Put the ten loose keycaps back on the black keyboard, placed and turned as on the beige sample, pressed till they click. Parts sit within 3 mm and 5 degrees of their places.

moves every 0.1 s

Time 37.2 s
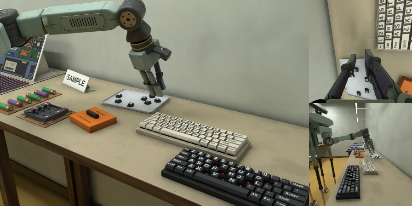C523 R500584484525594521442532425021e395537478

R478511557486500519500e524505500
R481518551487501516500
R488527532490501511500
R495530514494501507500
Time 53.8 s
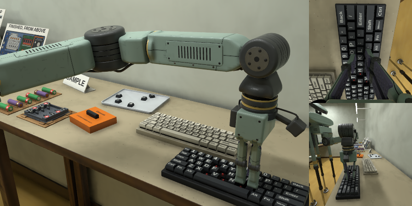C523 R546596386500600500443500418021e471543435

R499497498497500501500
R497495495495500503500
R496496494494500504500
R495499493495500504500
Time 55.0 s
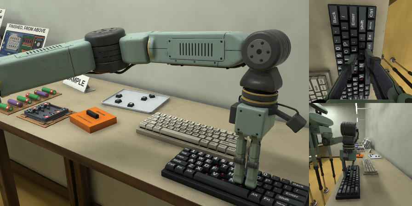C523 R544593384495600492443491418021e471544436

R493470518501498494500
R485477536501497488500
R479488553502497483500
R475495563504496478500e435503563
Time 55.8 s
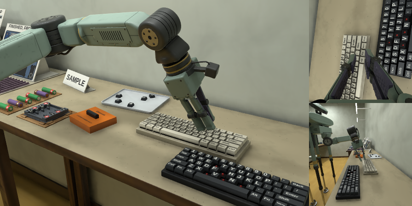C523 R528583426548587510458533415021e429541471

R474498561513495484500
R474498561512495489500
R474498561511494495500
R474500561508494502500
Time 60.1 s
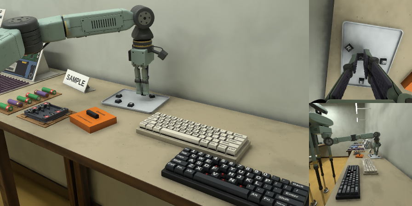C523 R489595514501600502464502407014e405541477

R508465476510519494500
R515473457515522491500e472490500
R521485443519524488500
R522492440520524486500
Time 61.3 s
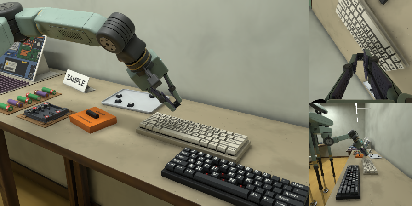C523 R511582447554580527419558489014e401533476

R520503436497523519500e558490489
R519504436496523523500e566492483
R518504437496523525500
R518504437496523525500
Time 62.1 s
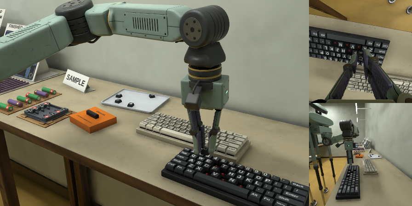C523 R526587396504600501411503546014e453530453

R502523492499512504500
R500515499499507501500
R500507500
R500502500500501499500
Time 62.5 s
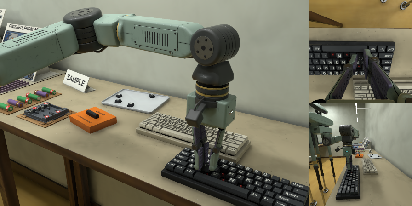C523 R526594394500600500418500557014e456535452

hold
hold
hold
hold
R501504501
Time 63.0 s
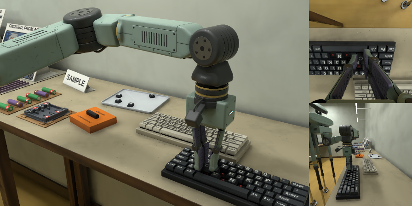C523 R526594394500600500418500557014e456535452

R501507501
R500507501
R500505500500500500514
R500502500500500500507
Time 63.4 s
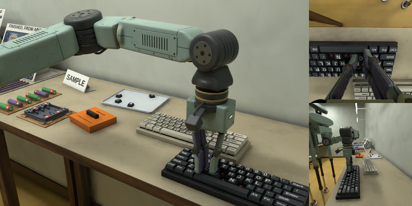C523 R526596395500600500418500557015e456536452

R500501500
hold
hold
hold
R498497501502500503500
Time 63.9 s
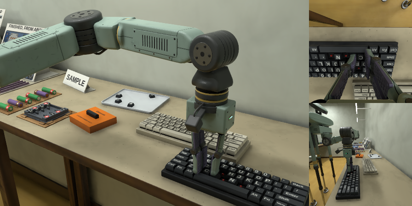C523 R526596395500600500418500557021e456536452

R495495503503500505500
R493496504504500506500
R493499504504500505500
R496504503503500503500
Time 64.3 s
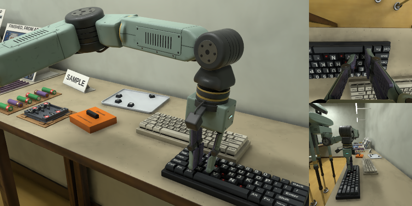C523 R524595396493600505418492557021e458534450

R498508501
R500507500
hold
hold
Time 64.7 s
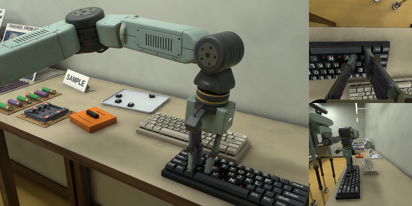C523 R524596396493600506418491556021e458534450

R499505500
R499500500500500501500
R499492500
R498482504500500499500
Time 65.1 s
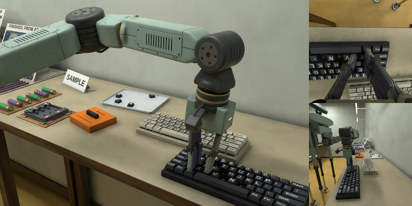C523 R523595396492600506418490556021e458534450

R495471512500499495500
R489473527501498489500
R482483544503498483500
R476493557505498478500
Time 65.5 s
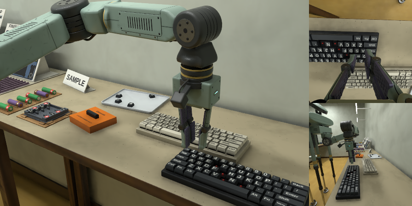C523 R519586407507599508416502555021e445528459

R475495561507498476500e421501542
R475496562510497476500
R475496560512497479500
R474497561512496483500
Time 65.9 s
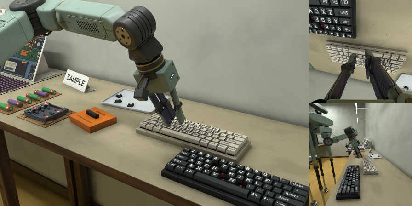C523 R509584432539590521419523554021e413528474

R474498561511496489500
R473500562508495497500
R473501561504495504500e458503500
R472501562499495510500e468502498
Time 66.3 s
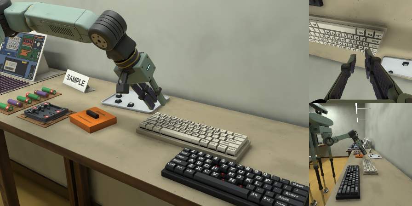C523 R498583458543584533417523551021e390530476

R472503559494496515500e480500498
R471503559490496519500e491499499
R471504558486496520500
R472508557483496519500
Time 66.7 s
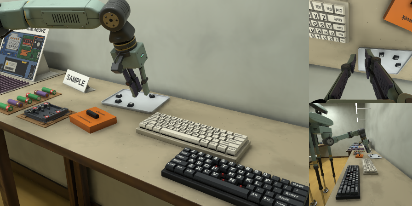C523 R486585482520595523411508544021e384530475

R474514556483496516500
R479522543485497512500
R489529522489497508500
R497528507494498505500
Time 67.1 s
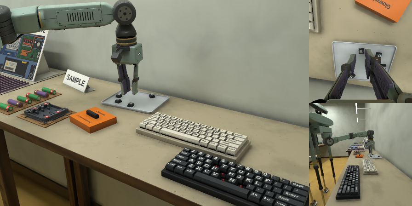C523 R478593500502600501408501539022e389536477

R500521501
R500511500
hold
hold
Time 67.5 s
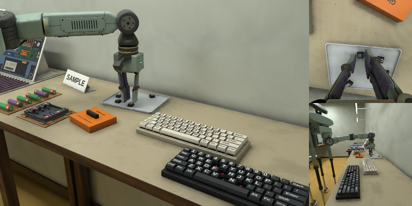C523 R478599500500600500408500539021e390539478

hold
R500504500
R500508500
R500509500
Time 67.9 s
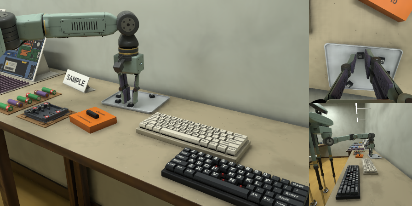C523 R478600500500600500408500539022e390540478

R500505500
R500502500
hold
R500500500500500500487
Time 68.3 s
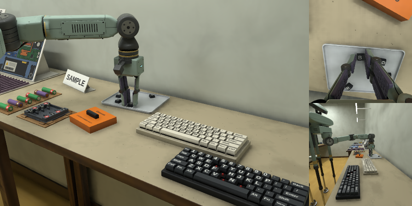C523 R478602500500600500408500539021e390540478

hold
hold
hold
hold
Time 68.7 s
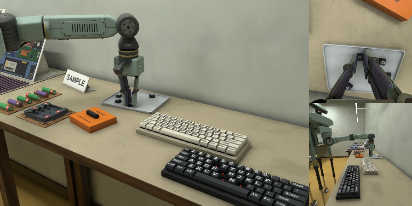C523 R478601500500600500408500539014e390540478

hold
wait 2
R500492500
R501483500500498500500
R501469498502489498500
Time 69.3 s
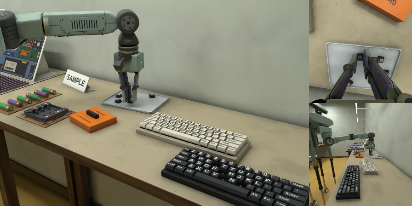C523 R478597500500600500407500536014e391538478

R504463494505478495500
R513465478508469490500
R522474460509465485500
R528485449509465479500
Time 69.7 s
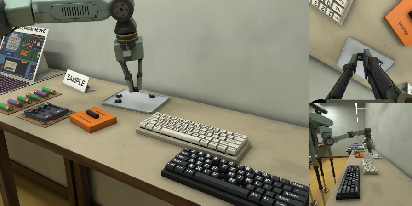C523 R484584489514598515401515494014e387529475

R530491445508464473500e489491496
R530496445503466470500e494500499
R531497444498468468500e503514504
R531497443492469468500e513521507
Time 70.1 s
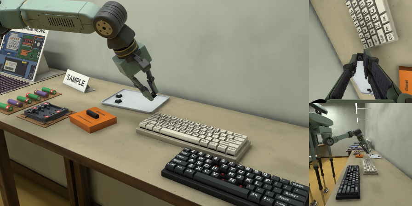C523 R497582466541586531428552453014e385528475

R532497442486470469500e523524508
R532498441479470474500
R531500440473471480500
R530501441469472489500
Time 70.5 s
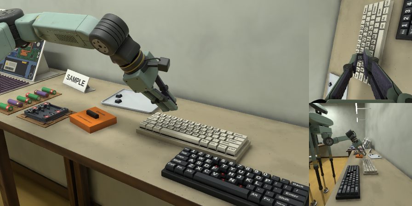C523 R509581442556578527474547416014e398538477

R530502440467471497504
R530503440467469505500
R529504441469468512500
R529505439473466517500
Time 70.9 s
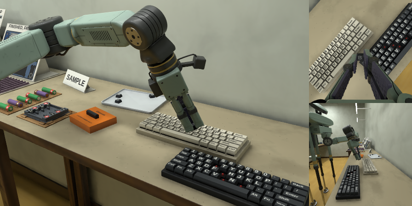C523 R521583417538592510514504401014e427542472

R528504441478465520500
R528505440483463521500
R527507442488462520500
R521515455494465516500
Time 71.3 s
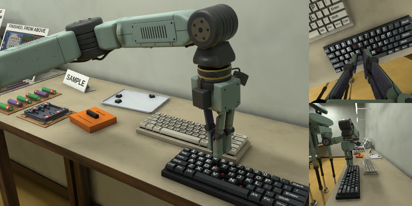C523 R532585393507600500563496422014e457540453

R512523475498470510500
R504523491499478504500
R501516498499487501500
R500508501500494499500
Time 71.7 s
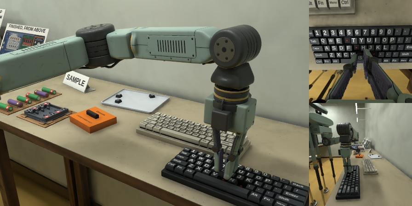C523 R534593389500600500582500442014e464543445

hold
R500501501500500500500
R500500500
hold
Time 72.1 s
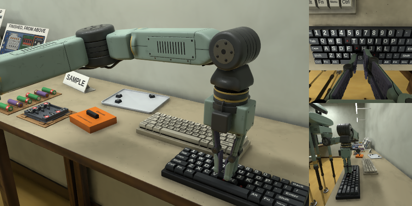C523 R534594389500600500582500443014e464543445

R500503500
R500506500
R500507500
R500505500500500500514
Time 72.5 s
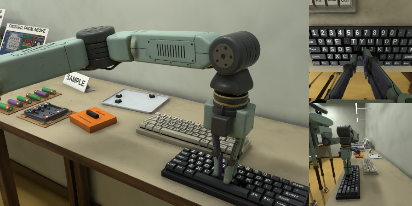C523 R534596389500600500582500443014e464544446

R500503500500499500507
hold
hold
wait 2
R503497499498500498500
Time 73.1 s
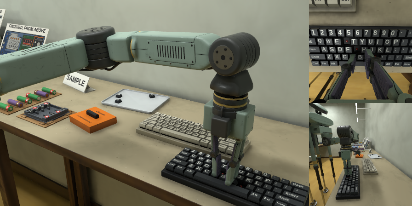C523 R534596389500600500582500443021e464544446

R505495497497500495500
R506496496496500494500
R506499495496500494500
R505505497
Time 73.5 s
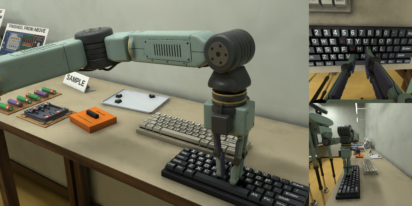C523 R536595388507600495582491444021e463545448

R502508499e500509501
R500507500
hold
hold
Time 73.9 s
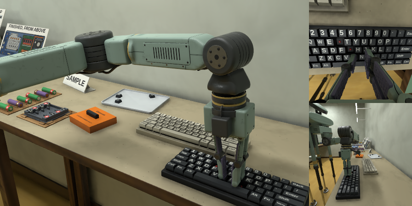C523 R537596387508600495582490444021e463547448

R500497500
R500488501
R497476507500500497500
R491470517500500494500
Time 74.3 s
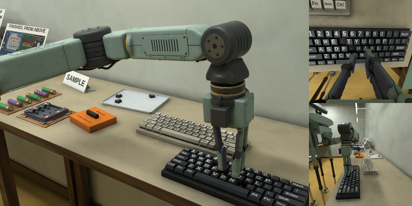C523 R536590389511599495582488444021e462545448

R481478534502500489500
R473488549503500485500
R468495558505499480500
R468495559507499477500e423510545
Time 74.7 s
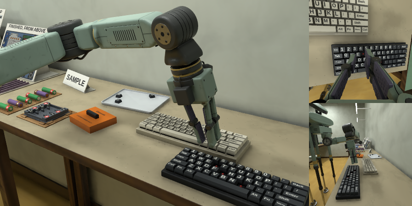C523 R525585409534594500577472443021e442543465

R467496558511498477500e421513537
R468496557513498479500
R468496558514497482500
R468497559515496486500
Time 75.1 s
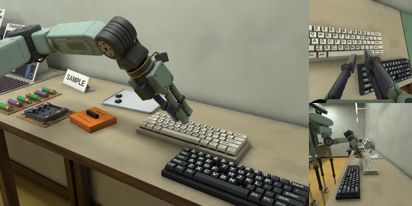C523 R512583433560578518569461440021e409548477

R468498558515496492500
R467500558513496498500
R466500558510496504500
R466501558506495510500e460485494
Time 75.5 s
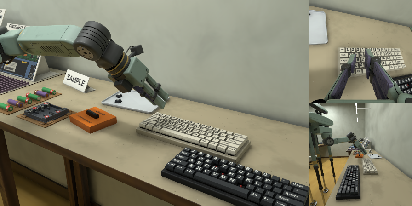C523 R498583457559573533572470437021e384549478

R466502557502496516500
R466503556497497520500
R464504557492497523500
R465504556488498524500
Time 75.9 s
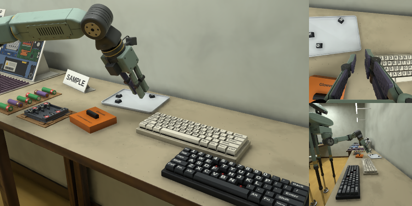C523 R484584481534589530581489442021e374541476

R465504555485499523500
R465505556484499521500
R466510553484499517500
R469517549485500514500
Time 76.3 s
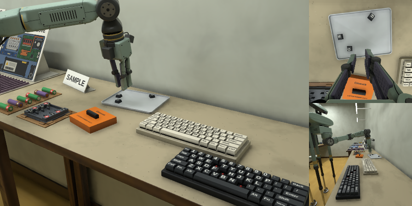C523 R470587503508599509583498444021e377538476

R480526532489500510500
R491531514494500507500e511516504
R499525502498500504500
R500516500
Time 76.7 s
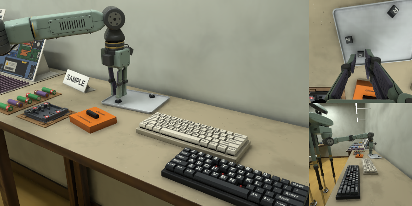C523 R466597509500600499583500444021e382544477

R500507500
R500503500
hold
hold
R501504499500499500500
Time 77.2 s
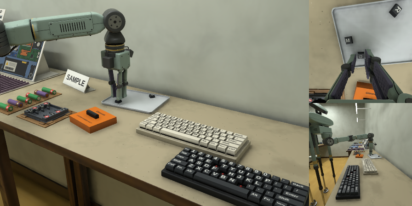C523 R466599509500600500583500444021e382544477

R501508499500498500500
R501508499
R500505500
hold
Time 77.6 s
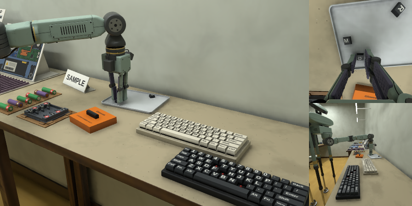C523 R467601509500600500584500445021e382546478

hold
R500500500500500500488
hold
hold
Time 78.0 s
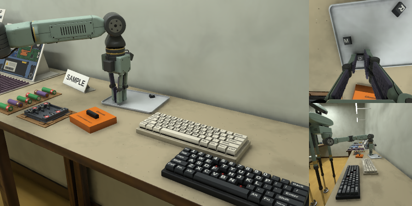C523 R467602509500600500584500445015e382546478

hold
hold
R500500500500500500494
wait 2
R500492500
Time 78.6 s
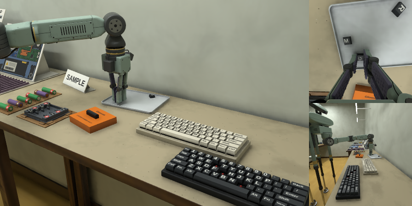C523 R467601509500600500584500445014e382546478

R500481500
R501468498503506498500
R505460493506512497500
R516466476511516494500
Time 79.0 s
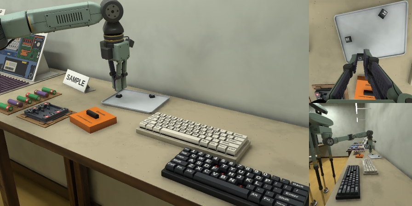C523 R468588507503600506577501437014e381540477

R528476457515519491500
R536486445519521488500e490495497
R537492443520521486500e494501499
R538496442520521485500e499505501
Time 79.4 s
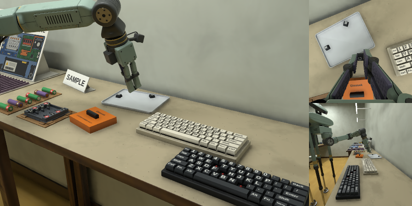C523 R482583485525592529557510418014e377537476

R539497440519521484500
R538497441515520486500
R538498440511520489500
R537499440507520494500
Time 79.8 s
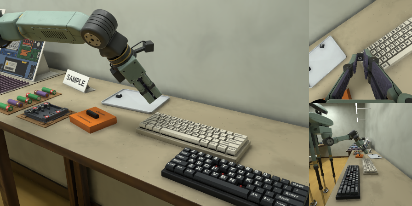C523 R498581460550579536534520408014e384537477

R537500439504521499500
R536501440500521506500
R536502440497520512500
R536503440495520518500
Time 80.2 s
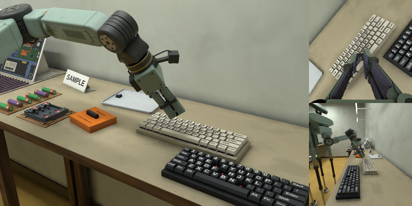C523 R512582435549584520504521402014e405534476

R535504439494520522500
R535504439494521525500
R534504439495521525500
R534505440497521523500
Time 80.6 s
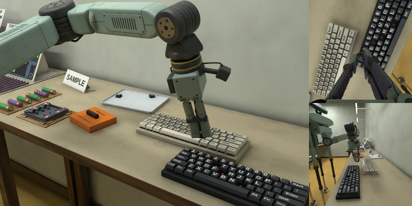C523 R526584410520598503469509405014e438531465

R533507442498520520500
R524516458499518515500
R513524476500515509500
R505523492500511504500
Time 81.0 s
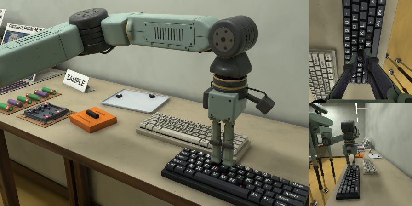C523 R535591394500600500446500416014e461535447

R501515499500506501500
R500507501
R500503501500501499500
hold
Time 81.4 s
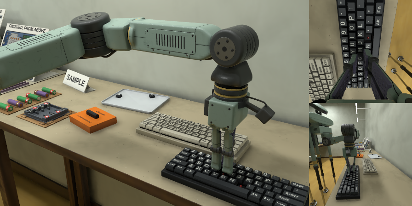C523 R535594394500600500443500418014e462537447

hold
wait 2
R499503500
R499506500500499500500
R499507500
